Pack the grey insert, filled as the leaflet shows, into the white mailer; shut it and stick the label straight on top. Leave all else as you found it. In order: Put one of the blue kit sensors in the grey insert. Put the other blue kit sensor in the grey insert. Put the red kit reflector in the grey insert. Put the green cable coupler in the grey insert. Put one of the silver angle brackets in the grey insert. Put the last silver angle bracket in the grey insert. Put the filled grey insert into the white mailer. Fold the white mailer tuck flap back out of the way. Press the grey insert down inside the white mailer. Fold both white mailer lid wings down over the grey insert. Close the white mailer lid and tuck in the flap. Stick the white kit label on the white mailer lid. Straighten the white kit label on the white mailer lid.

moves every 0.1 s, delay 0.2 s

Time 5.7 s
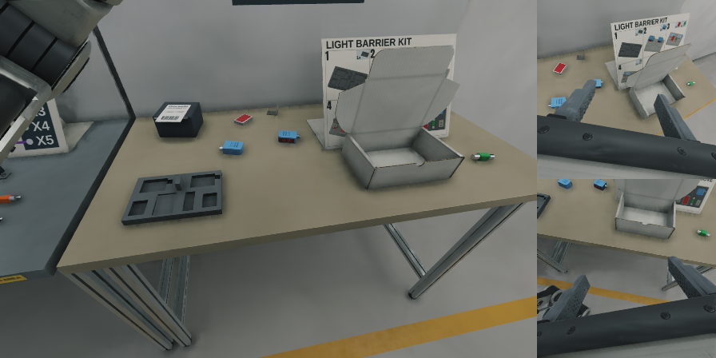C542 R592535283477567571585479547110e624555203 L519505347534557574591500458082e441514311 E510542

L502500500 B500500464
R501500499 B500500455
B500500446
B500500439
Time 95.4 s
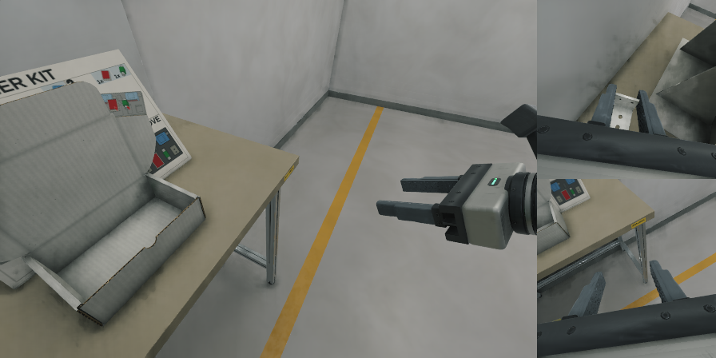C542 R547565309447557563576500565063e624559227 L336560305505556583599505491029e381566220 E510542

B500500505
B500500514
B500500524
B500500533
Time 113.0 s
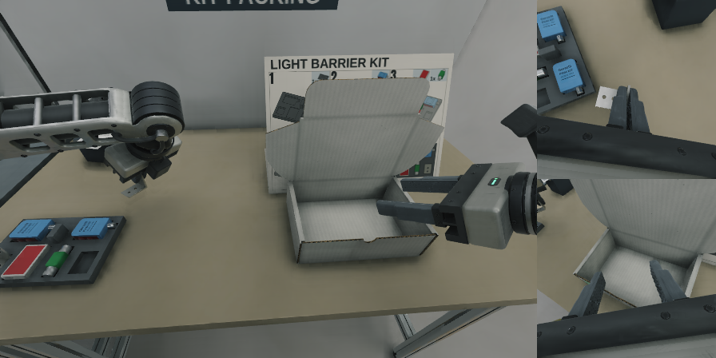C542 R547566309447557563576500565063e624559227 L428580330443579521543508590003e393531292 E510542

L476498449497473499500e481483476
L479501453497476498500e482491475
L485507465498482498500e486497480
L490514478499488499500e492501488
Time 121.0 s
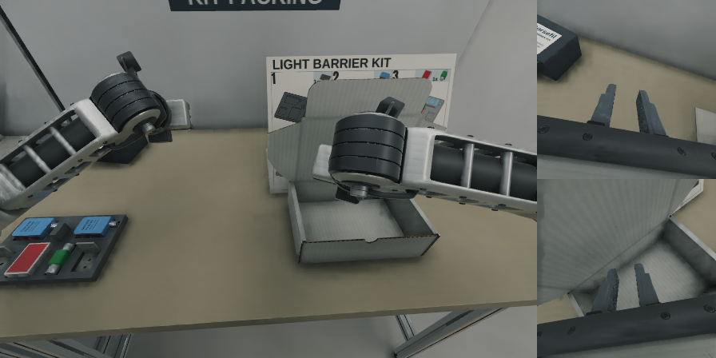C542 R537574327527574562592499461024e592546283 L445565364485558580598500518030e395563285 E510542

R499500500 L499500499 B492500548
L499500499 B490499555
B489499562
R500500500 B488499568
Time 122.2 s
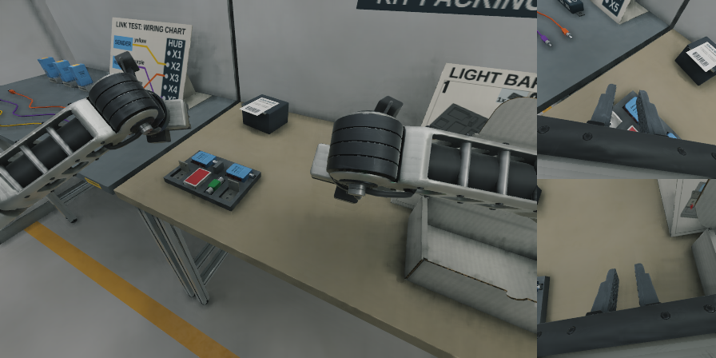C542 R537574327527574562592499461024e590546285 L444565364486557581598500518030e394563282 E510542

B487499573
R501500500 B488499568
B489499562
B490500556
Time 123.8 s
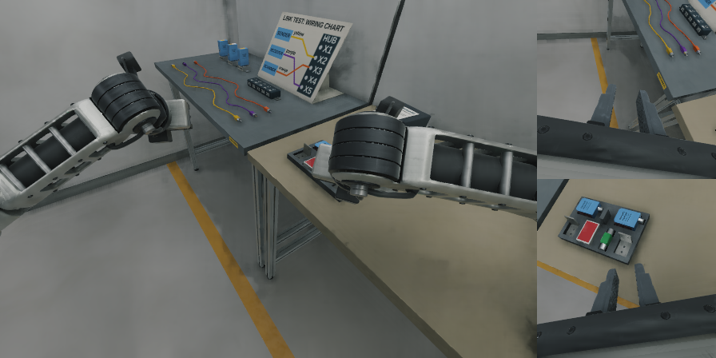C542 R537574327527574562592499461024e593546282 L445565364485558580598500518030e396563287 E510542

R510510550497520502500e480472514
R510509549497520502500e474484514
R509508548498519503500
R508509548498519503500
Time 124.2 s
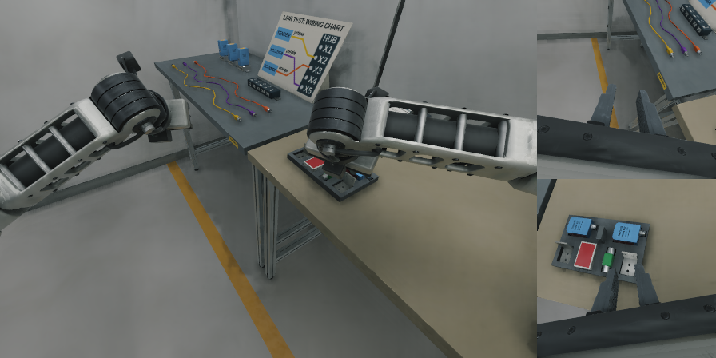C542 R541577346540577549578499438024e584537288 L445565364485558580598500518030e396563287 E510542

R508509543498517503500
R506508537499515502500
R505506530499512502500
R502503517500506501500
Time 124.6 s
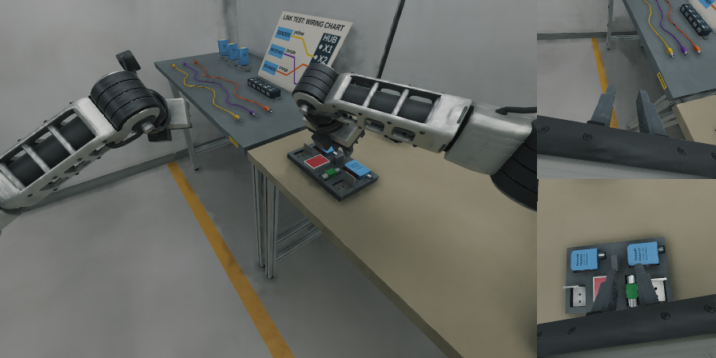C542 R545581364548580535559500419024e568537293 L445565364485558580598500518030e396563287 E510542

hold
hold
R500501500500500500500
hold
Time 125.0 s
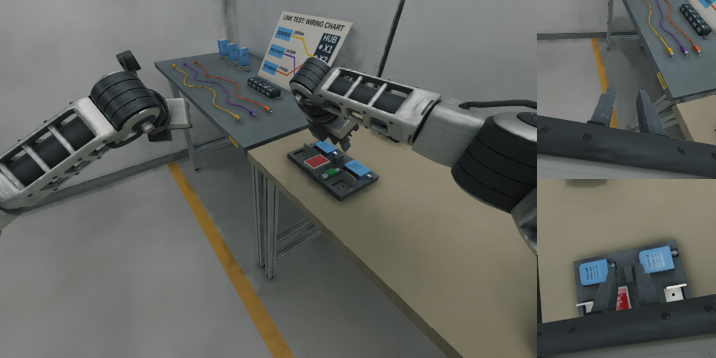C542 R545582368549581532555500416024e563537294 L445565364485557581598500518030e396563287 E510542

hold
R501511502
R503521504
R503524503
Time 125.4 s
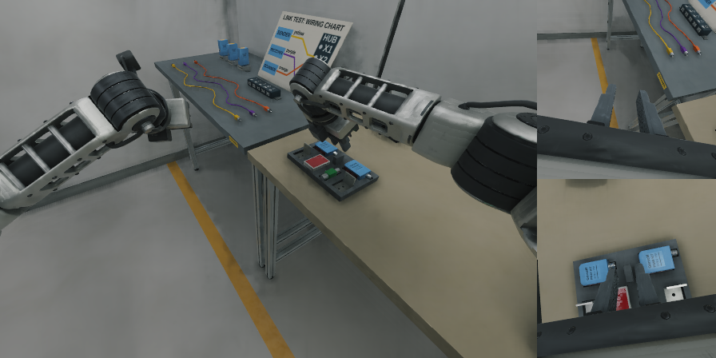C542 R545583369549581532555500416024e562538294 L445565364485557581598500518030e396563287 E510542

R502519502
R501516501
R500512501
R500507500
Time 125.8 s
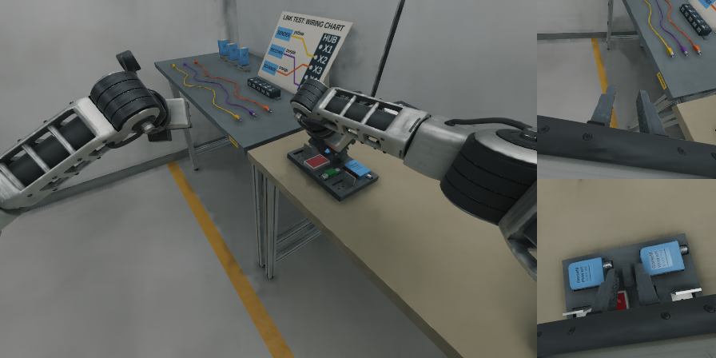C542 R546592370549581532555500416024e561542293 L445565364485558580598500518030e396563287 E510542

hold
hold
R500500500500501500476
hold
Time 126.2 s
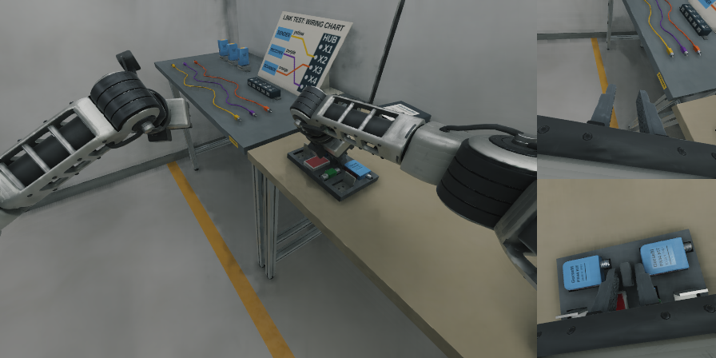C542 R546594370549581532555500416024e561543293 L445565364485558580598500518030e396563287 E510542

hold
hold
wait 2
R500488500
R500477500
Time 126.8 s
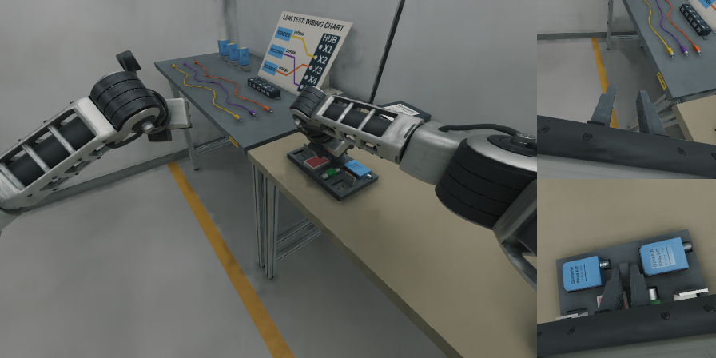C542 R546594370550581532554500416011e560543293 L445565364485558580598500518030e396563287 E510542

R500470498501498500500
R500470493500497500500
R501471483500492501500
R501473471500487501500
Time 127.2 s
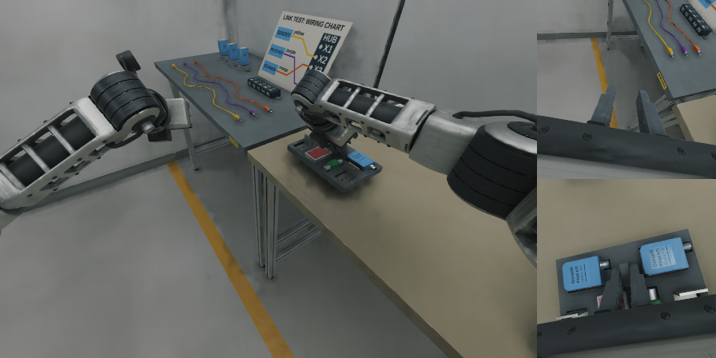C542 R546584368549581533556500417011e564538293 L445565364485558580598500518030e396563287 E510542

R503476461500483500500
R502476457500481499500
R502476456499480500500
R501476456499480500500
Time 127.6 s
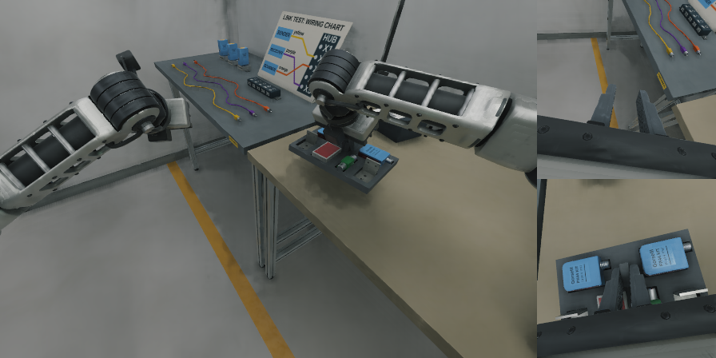C542 R547573353539580544574500433011e584534288 L445565364485558580598500518030e396563287 E510542

R502475455499480500500
R501477458499481500500
R500486474500488500500
R500495491
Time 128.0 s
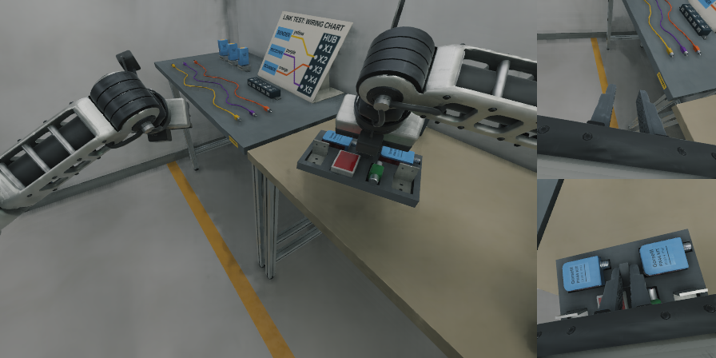C542 R548563335525581553591500458011e600530279 L445565364485558581598500518030e396563287 E510542

hold
hold
hold
B494500496
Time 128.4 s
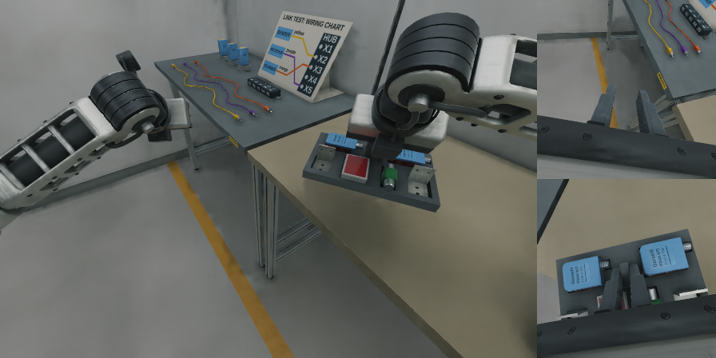C542 R548562333523581554592500461011e601530277 L445565364485558580598500518030e396563287 E510542

B484500490
B471500483
B460501477
L501499499 B451501472
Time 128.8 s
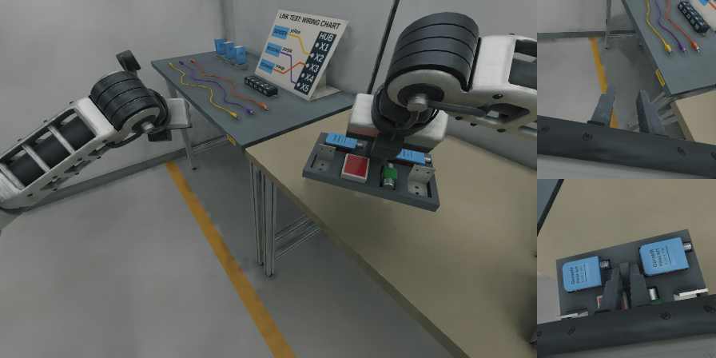C542 R548562333523581554592500461011e601530277 L445565364485558580598500518030e396563286 E510542

B444502468
R500499498 B439502464
B435502462
B434502461
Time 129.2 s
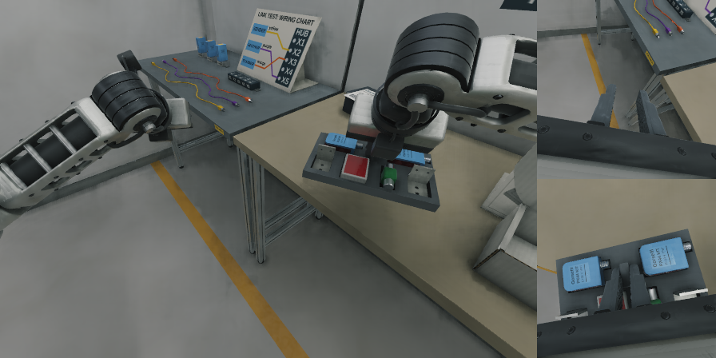C542 R548562333523581554592500461011e601530277 L445565364485558580598500518030e397563287 E510542

B435503462
B438503464
B444502467
B451501471
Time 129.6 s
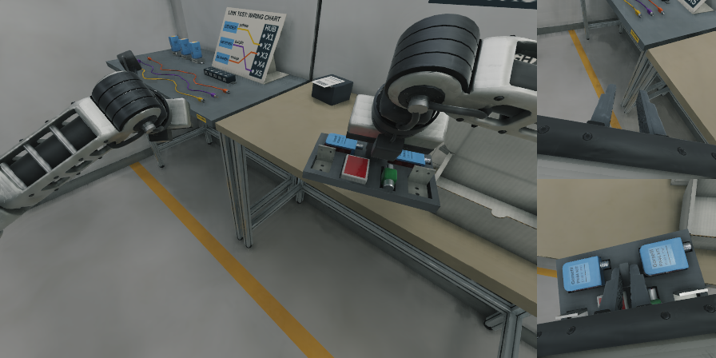C542 R548562332523581554592500461011e602530277 L445565364485557580598500518030e397563287 E510542

B460501476
B471500483
R499499501 L499501500 B483500490
L499501501 B494500495
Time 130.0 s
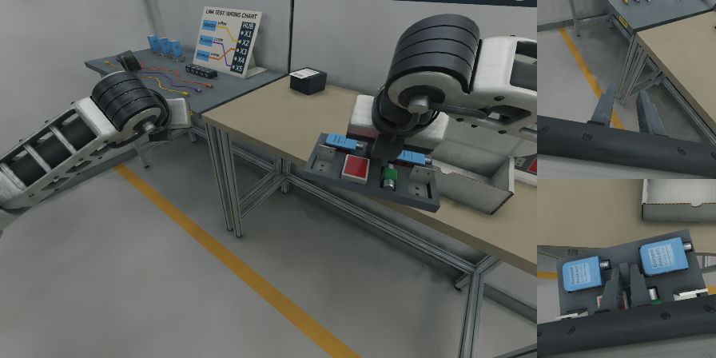C542 R548562333523581555592500461011e602530278 L445565364485557581598500518030e397563287 E510542

B506500491
B517500479
L502501502 B528499464
R502500501 B537498451
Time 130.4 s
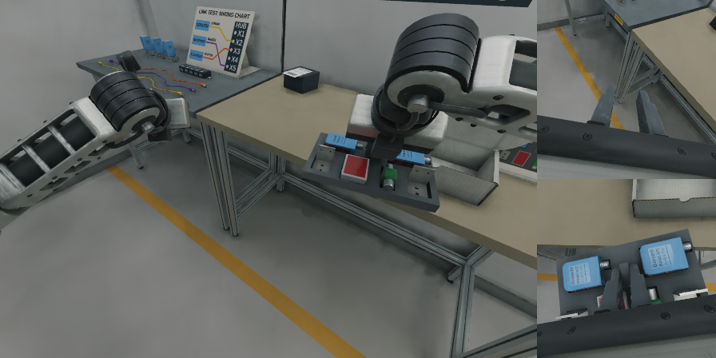C542 R548561333523581554592500461011e602530278 L445565364486557581598500518030e397563287 E510542

B545497441
R501500500 L501500500 B551497433
L501500500 B555497428
B557496425
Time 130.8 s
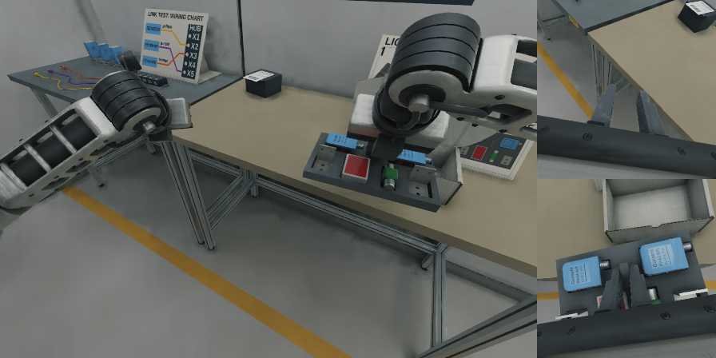C542 R548561332523581554592500461011e602530277 L445565364485558580598500518030e397563287 E510542

L501500500 B557496426
B554496430
B549497436
B541498445
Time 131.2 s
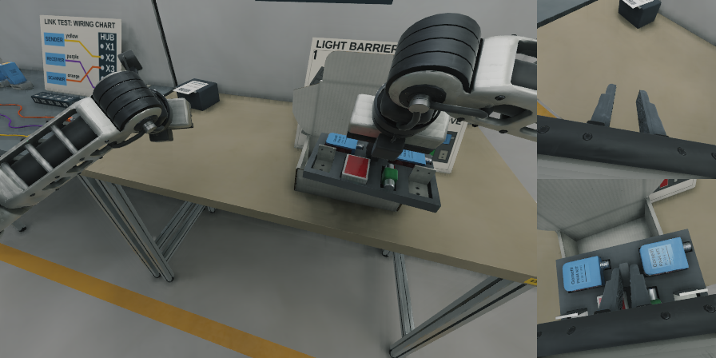C542 R548562332523581554592500461011e602530277 L445565364485558580598500518030e397563287 E510542

B533498456
B523499469
L499499499 B512500483
R498498499 L497499498
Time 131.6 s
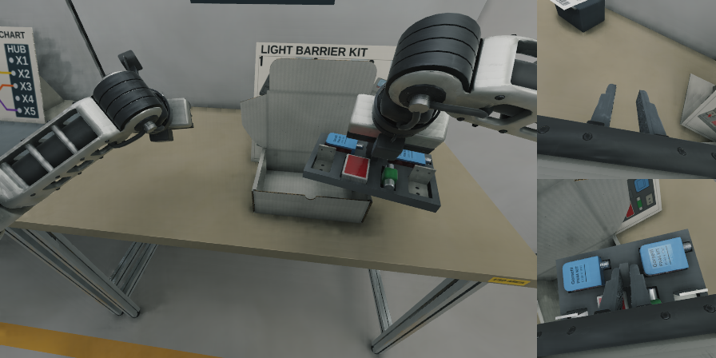C542 R548562332523581554592500461011e601530277 L445565364485558580598500518030e397563287 E510542

hold
hold
hold
hold
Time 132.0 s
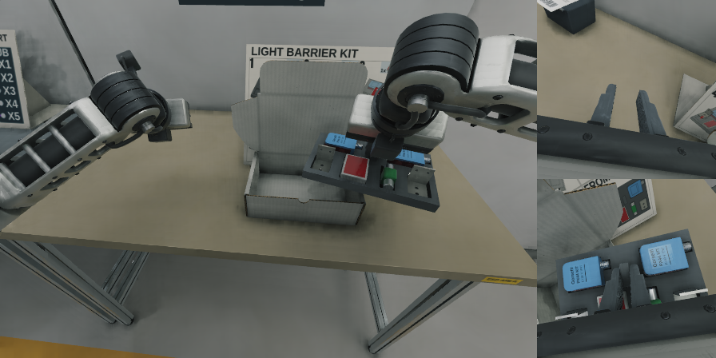C542 R548562333523581554592500461011e601530278 L445565364485558580598500518030e396563287 E510542

hold
R482505502500494500500
R464510504500489500500
R455513505500486500500
R456512505500486500500
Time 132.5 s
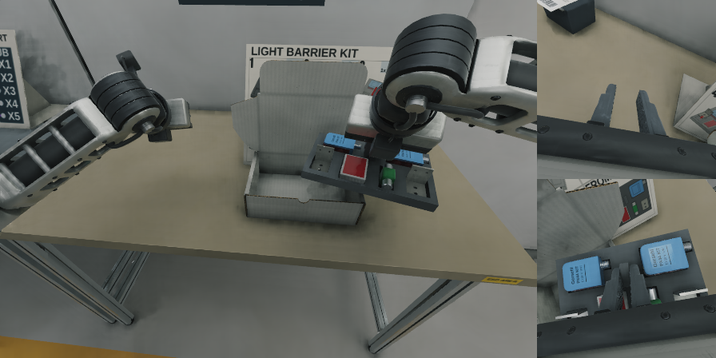C542 R543563333520581555594500466011e597531281 L445565364485557580598500518030e396563287 E510542

R457512504500486500500
R459511504500488501500
R474507502500492501500
hold
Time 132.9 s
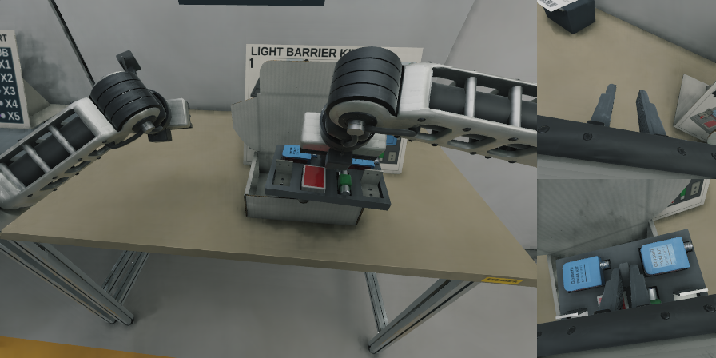C542 R524569335509581558599500486011e587534287 L445565364485558580598500518030e396563287 E510542

hold
hold
R500501512
R501503523
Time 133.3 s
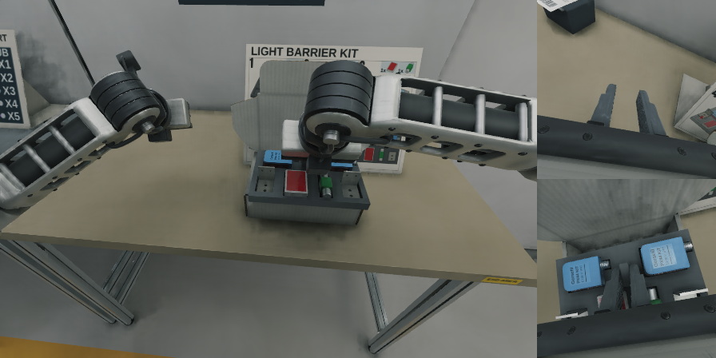C542 R520570336505581559600500491011e586535287 L445565364485558580598500518030e396563287 E510542

R502505527500501500500
R502506523
R501510514
R500515505
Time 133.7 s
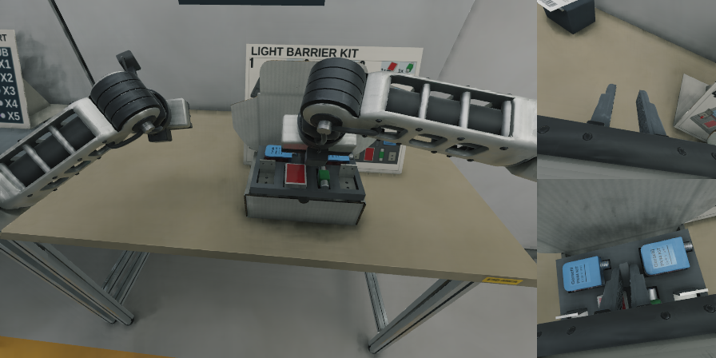C542 R520572345506581558599500490011e584536288 L445565364485558580598500518030e396563287 E510542

R500521500
R500527500
R501530500
R500529500e499511499
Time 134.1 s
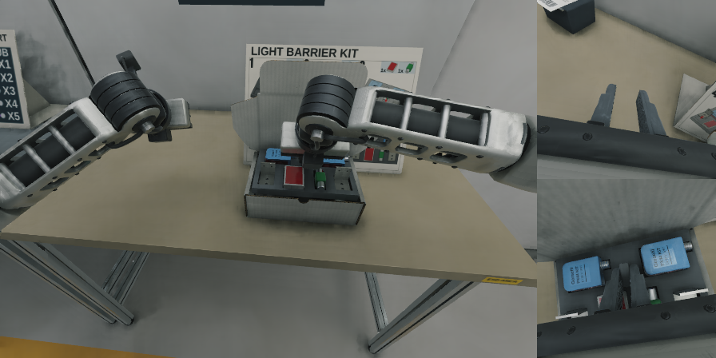C542 R520580347506581559599500490011e584541288 L445565364485558580598500518030e396563287 E510542

R500523499
R500515499
R500507500
hold
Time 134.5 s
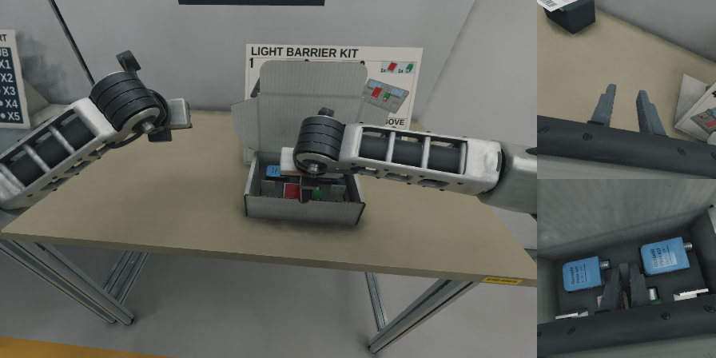C542 R520592348506581559599500490011e584545287 L445565364485558580598500518030e396563287 E510542

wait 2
R500499499
hold
R500499499
hold
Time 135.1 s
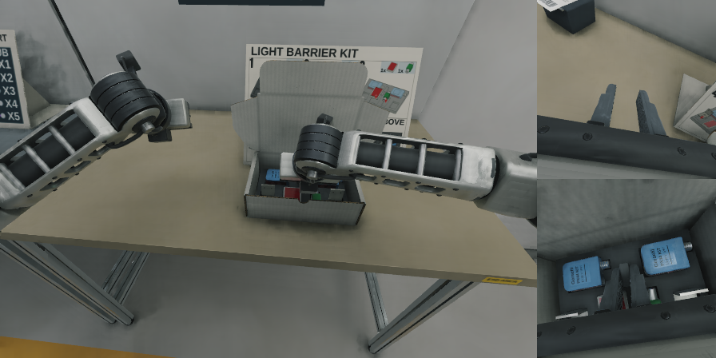C542 R520593348506581559599500490011e584546287 L445565364485558580598500518030e396563287 E510542

hold
R500500500500500499510
hold
hold
hold
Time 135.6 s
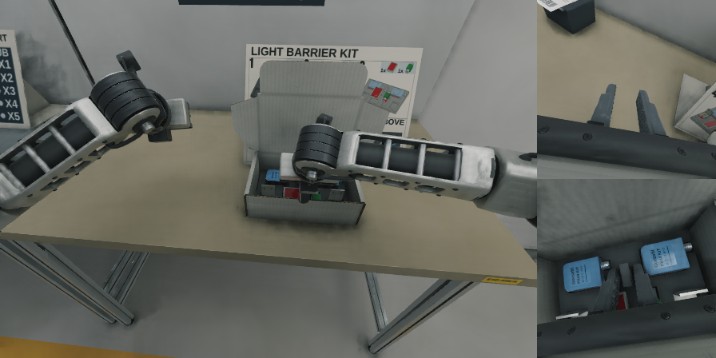C542 R520593348507581559599499490021e583545288 L445565364485558580598500518030e396563287 E510542

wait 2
R499481496 L507497501500510500500
R499462492 L514495502500520500500
R500452491501501501500 L516494501500524500500
R501453493501502502503 L516494501500525500500
